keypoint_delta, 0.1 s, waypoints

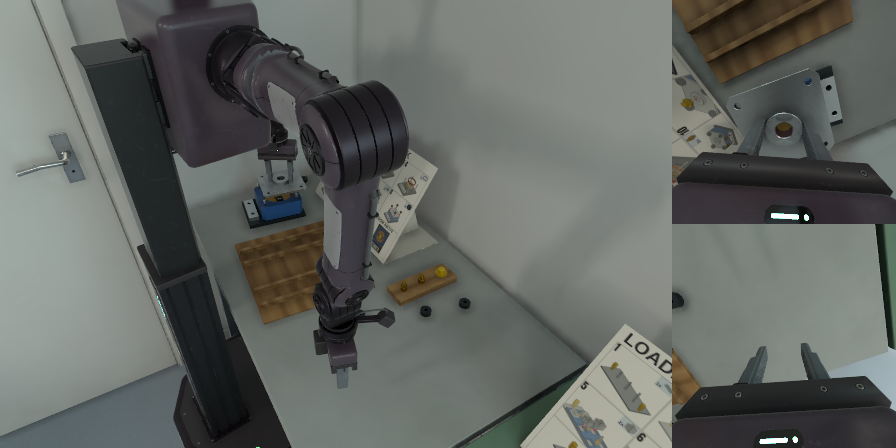R -8 755 509, 0 100 0, 18 0 -98, 48. L -183 708 1151, 0 100 -1, -100 0 9, 51. Base. Camera 1590, -1 61 79, 100 2 0

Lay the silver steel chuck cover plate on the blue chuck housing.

R500500499 L484508514510500499490500501 B500500500
